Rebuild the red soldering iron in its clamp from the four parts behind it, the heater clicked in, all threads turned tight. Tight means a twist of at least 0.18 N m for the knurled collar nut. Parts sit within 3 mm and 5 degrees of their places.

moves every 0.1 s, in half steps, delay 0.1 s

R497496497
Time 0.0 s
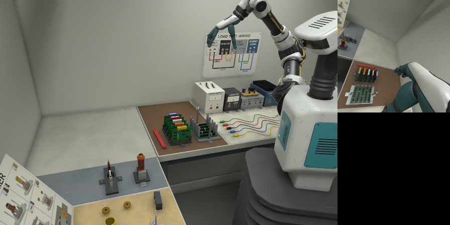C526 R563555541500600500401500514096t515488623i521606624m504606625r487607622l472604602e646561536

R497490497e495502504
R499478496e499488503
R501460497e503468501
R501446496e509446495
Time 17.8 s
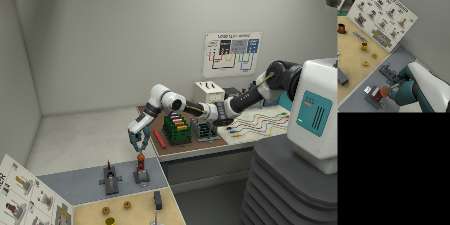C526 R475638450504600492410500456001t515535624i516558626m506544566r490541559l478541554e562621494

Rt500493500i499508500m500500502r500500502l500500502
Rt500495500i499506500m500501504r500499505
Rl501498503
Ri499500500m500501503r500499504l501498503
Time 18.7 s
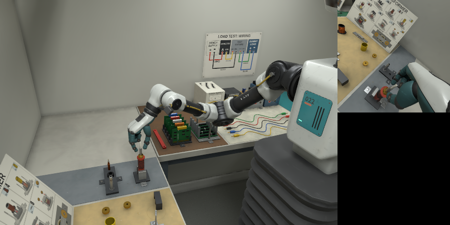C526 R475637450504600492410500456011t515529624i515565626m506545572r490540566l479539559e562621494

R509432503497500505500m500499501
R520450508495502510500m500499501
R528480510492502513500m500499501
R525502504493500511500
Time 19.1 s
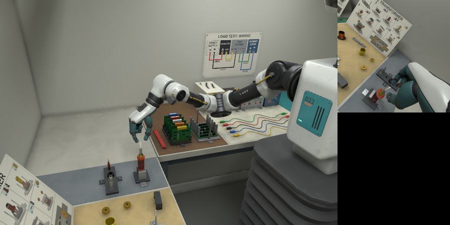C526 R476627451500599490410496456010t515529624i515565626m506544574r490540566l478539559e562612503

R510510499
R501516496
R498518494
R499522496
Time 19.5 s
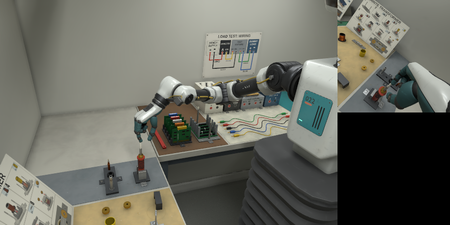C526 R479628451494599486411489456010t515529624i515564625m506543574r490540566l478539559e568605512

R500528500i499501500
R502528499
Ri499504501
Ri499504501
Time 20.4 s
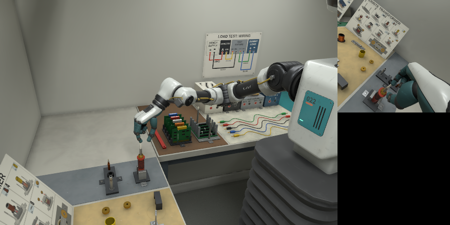C526 R479629451493599486411488456009t515529624i515563625m507543574r490540566l478539559e568606512

R423490511503500495500t501507499i501495499m500500497r500500497l501500497
R399498512504500494500
R391510513504500494500t500497501i500501501m500500501r500500501l500500501
R395526514504498494500l500500502
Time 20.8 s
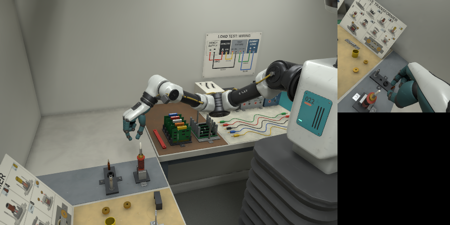C526 R466628454498599487410492457003t515534623i516561625m507543572r490540564l479539557e557615497

R402542516504498494500
R418564514504500494500t500498500l500500501
R438582510505500496500
R464580506
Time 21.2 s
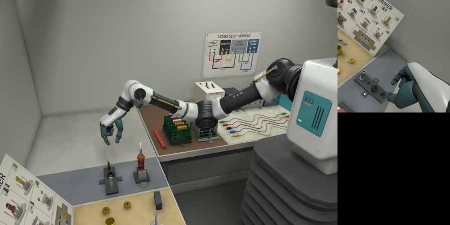C526 R443640457504599489411499455009t515529624i515564626m507543574r490540566l479539559e538613472

R487564504504502501500
R499536504503502501500
R503512501
hold
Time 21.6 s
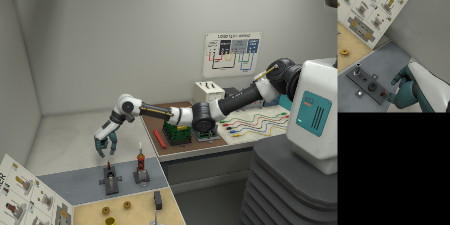C526 R440651457505599491411500455009t515529624i515564626m507543574r490540566l478539559e537613469

hold
R504512501
R504526501
R504540501
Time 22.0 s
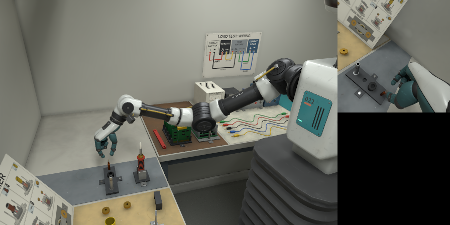C526 R440654458504599491410500455009t515529624i515564626m507543574r490540566l478539559e538613469

R502546499
R503540497
R503526497t500505500i500493499
R504514499
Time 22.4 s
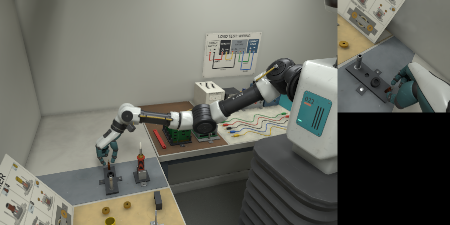C526 R440663458504599491411500455009t515529624i515564626m507543574r490540566l478539559e538614467

R504506501i501494500
Rt500504500i501496500
R502496499t500504500i501496500
Ri500496500
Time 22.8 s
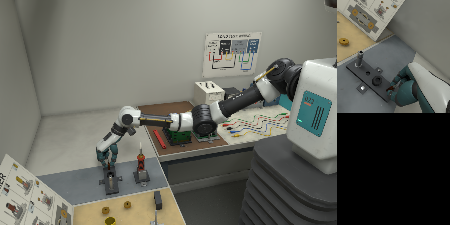C526 R440665458504599491411500455001t515534624i516558626m507543574r490540566l478539559e538614467

Rt500502499i500496499r500500499
Rt501505498i501494497m500500497r500500497l501500498
hold
R506496498t501508498i501493498m500500497r500500497l501500497
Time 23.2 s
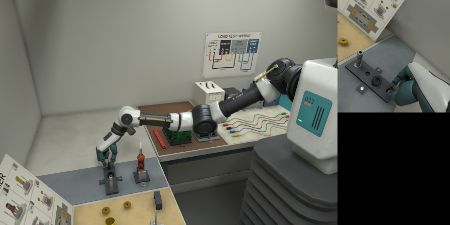C526 R440665458504599491410500455000t515535624i516556625m507544573r490540565l479539558e538614467

Rm500500497r500500497
Rm500500497l500500498
Rt500506499m500500497r500501497l500500498
hold
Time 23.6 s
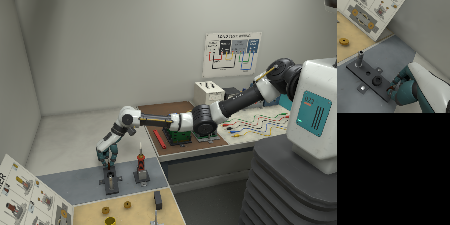C526 R440665458504599491410500455000t515536624i516556626m507544569r490540562l479539556e538615467

Rm500501498l500501498
R504486499
R504466499
R504442499
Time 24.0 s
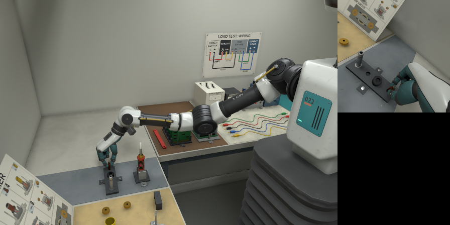C526 R440664458504599491410500455000t515536625i516556626m507544567r490541560l478540554e538615467

R504422499
R509406497
R517394494
R531392492
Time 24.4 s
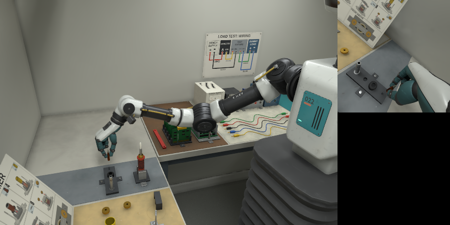C526 R440650458504600491410500456000t515535625i516556626m507545567r490541560l478540554e538613470

R547398489
R565414485
R582430479
R596448477
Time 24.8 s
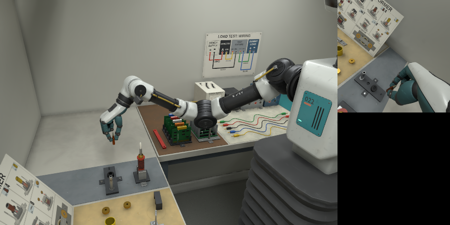C526 R451627455503600491410499456000t515535625i516556626m507545567r490541560l478540554e544614481

R603468474
R595482475
R575492479
R550496486
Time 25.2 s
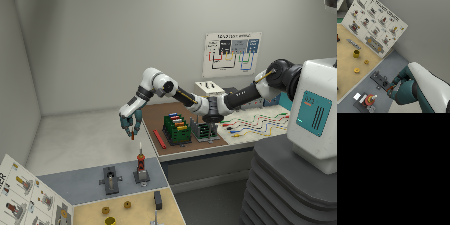C526 R469622451503600492410499456000t515535625i516556626m507545567r490541560l478540554e552615492

hold
R505500496
R499498496
hold
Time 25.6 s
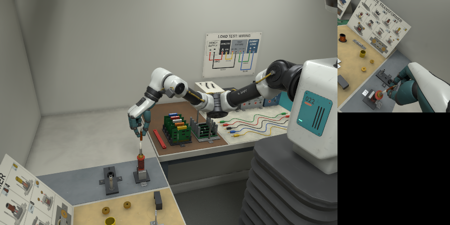C526 R475622450504600491410500456000t515535625i516556626m507545567r490541560l478540554e556613498

R501498497
R499504498497500499500
R497508497
R497510497497500499500
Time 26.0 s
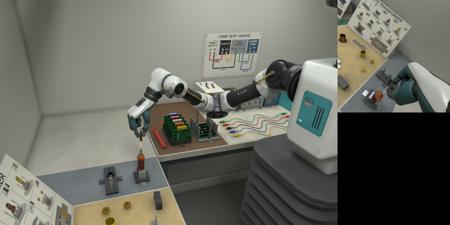C526 R475622449505599490410500455000t515535625i516556626m507545567r490541560l478540554e556614498

R499512496
R501512497
R504508499
hold
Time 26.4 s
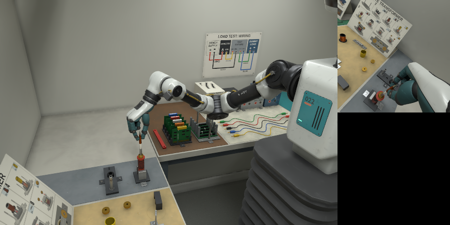C526 R474625449505599489410500455000t515535625i516556626m507545567r490541560l478540554e557615497

R501498497
hold
Rt501507498r500501499
hold
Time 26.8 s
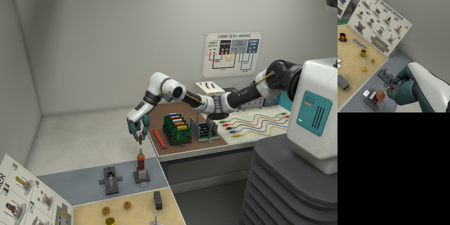C526 R475626449505599489410500455000t515535625i516556626m507545567r490541560l478540554e557615497

hold
hold
R499496498
hold
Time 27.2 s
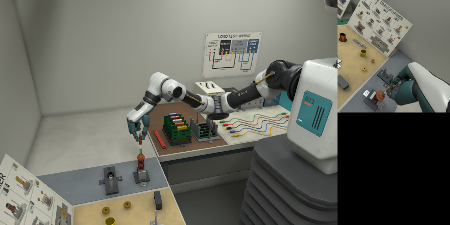C526 R475626449505599489410500455000t515536625i516556626m507545567r490542559l478540553e557615497

hold
hold
R501512497
R501526497
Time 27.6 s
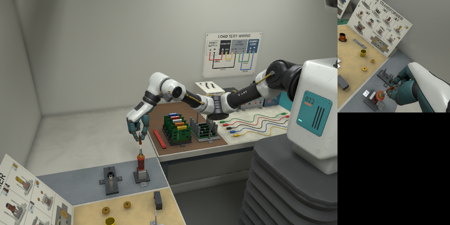C526 R474626449505599489410500455000t515536625i516556626m507545567r490542559l478540553e558616496

R503526497
R501516497t501506499i501495499
Rt500502500i500499500
R501494497t500499500i500501500
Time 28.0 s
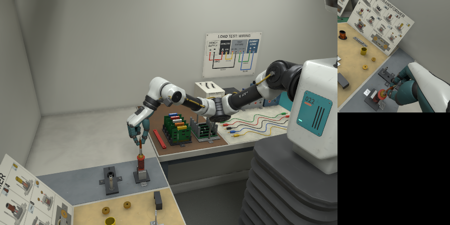C526 R474631449505599489410500455000t515535625i516555626m507545567r490542559l478540553e559618496

R501472497t500497500i499504500
R499448496t500495499i499505499
R493420492t500491499i499510499m500499503r500499503l500499502
R482406483t500495500i499508500m500498504r500499505l500499504
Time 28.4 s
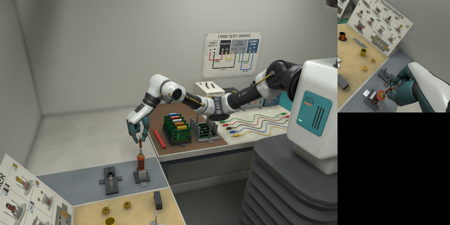C526 R474626449505599489410500456004t514532625i516558626m507545567r490542559l478540553e557616496

R455420466m500499504
R432448447499500498500t501501500m500499503r500500504l501500504
R419480434497500499500l501500502
R416508431m499500502r500500502
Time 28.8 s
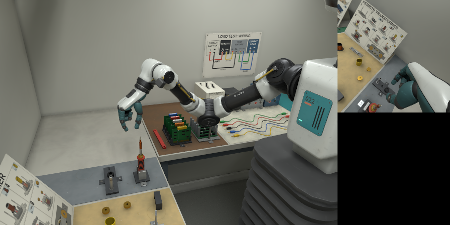C526 R465611443506599488410500456012t514527625i515566626m507543571r490541564l478539558e542614478

R431542443500500500500l500500501
R446570457m500501502
R469592477
R488606489
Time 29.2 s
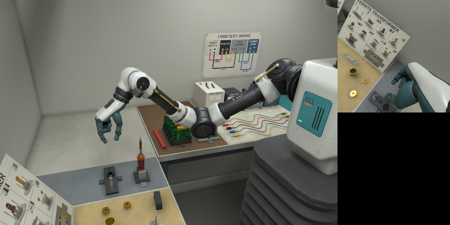C526 R450618431507599487411501455011t515528624i515566626m506543573r490541566l479539559e535613456

R499612498500500500500
R502608499498500501500
R502586499
R504560499
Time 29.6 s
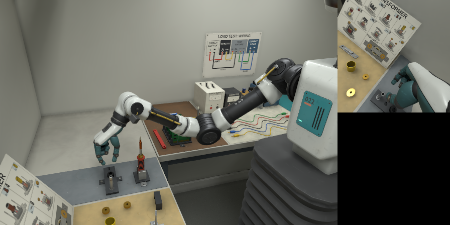C526 R448641429507599487411500455012t515528624i515566626m507543574r490541566l479539560e540619455

R504528499
hold
R502496499
hold
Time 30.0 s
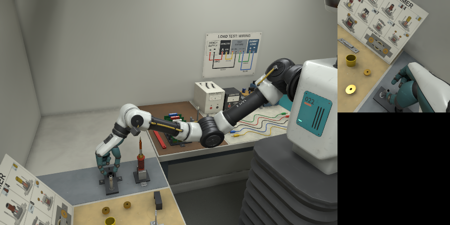C526 R448650429507599486411500455012t515528624i515566626m507543574r490541566l479539560e543622455

R502498499
R502514499
R504532499
R504540499
R504534499t500505500i501493500
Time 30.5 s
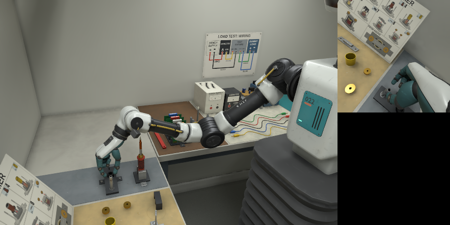C526 R448653430507599486411500455012t515528624i515566626m507543574r490541566l479539560e543622455

R504522499
R503510497t500505500i501493500
Rt500505500i501493500
Rt500504500i501493500
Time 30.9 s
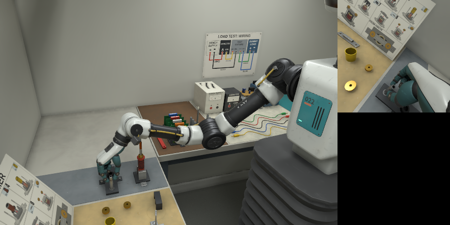C526 R448659429507599486411500455004t515532624i516560626m507544574r490541566l479539560e545624455

Rt500501500i500496499
Rt501506498i501493497m500500498r500500498l500500498
Ri501494497m500500497r500500497
Rt500510498i501492498m500500497l501500497
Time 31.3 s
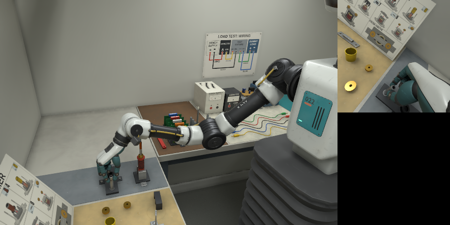C526 R448659429507599486411500455002t515533625i516557626m507544574r490541565l479539559e545624454

R503496501t500509498m500500497r500500497
Rm500500497r500500497l501501498
Rm500500497l500500498
hold
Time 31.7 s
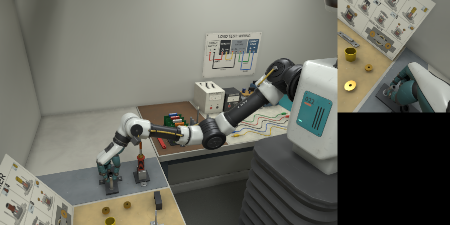C526 R448659430507599486411500455001t515534625i516558627m507544570r490541562l479540556e545623455

Rm500500498r500501498l500501498
hold
R504486499
R504464499
R502438499
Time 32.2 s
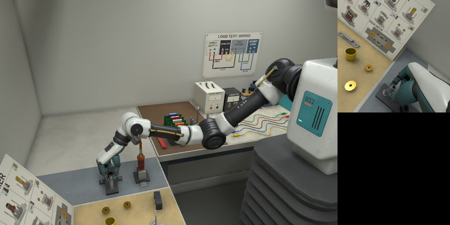C526 R448658430507599486411500455001t515534625i516557627m507544567r490541559l479541554e545623455

R502414499500498500500
R504398499500494500500
R507386502500492500500
R516386510500492500500
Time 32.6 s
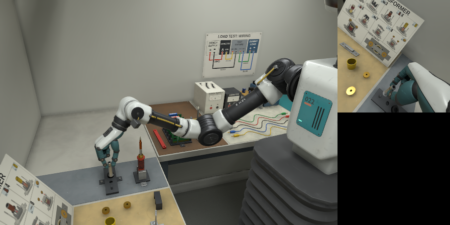C526 R449637430507599487412500452001t515534625i516557627m507544567r490541559l479541554e540619457

R529386518500490500500
R545398529499490498500
R560410541499488498500
R573432554500486500500
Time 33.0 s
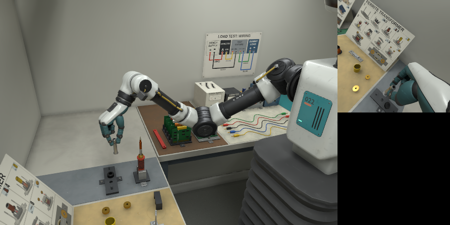C526 R455618435508599487415500447001t515534625i516557627m507544567r490541559l479541554e537614462

R584452563500486500500
R582470557499488498500
R568484545499492498500
R545494527499494498500
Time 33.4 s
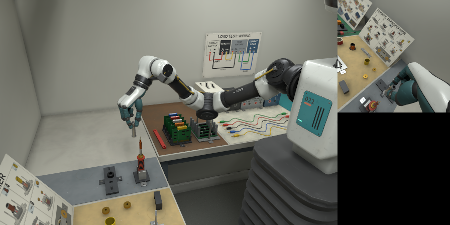C526 R471609447508599488420500440001t515534625i516557627m507544567r490542559l479541554e544610488

R521498508
hold
Rt502508498m500500499
hold
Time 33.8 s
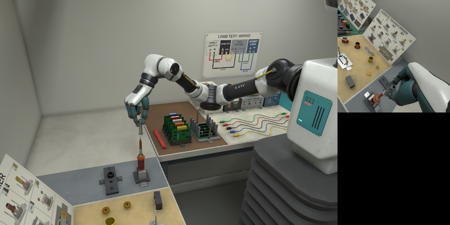C526 R475609449509599488421500438001t515534625i516557627m507544567r490542559l479541554e550605500

hold
R502504499496500501500
R502512499495500504500
R504526499
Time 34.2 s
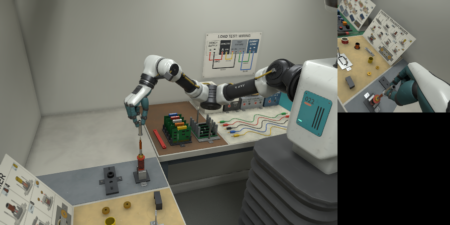C526 R475610449509599487421499438001t516534625i516557627m507544566r490542559l479541554e550604501

R503536497499500503500
R501538497
R501534497
R501538497
